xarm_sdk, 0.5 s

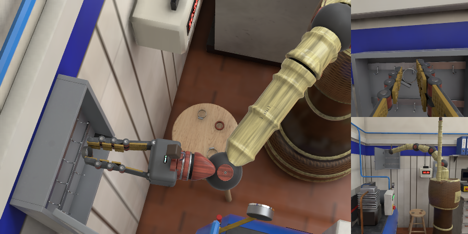R 980 102 1525, 79 -61 13, -61 -79 0, 26. Camera 948 516 2594, -13 -34 -93, -86 50 -6
arm.set_servo_cartesian([980.4, 102.2, 1524.5, -1.4, -82.8, 143.8])
arm.set_gripper_position(170)

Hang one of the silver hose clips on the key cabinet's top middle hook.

arm.set_servo_cartesian([1012.9, 69.8, 1510.4, -0.6, -82.8, 143.5])
arm.set_gripper_position(109)
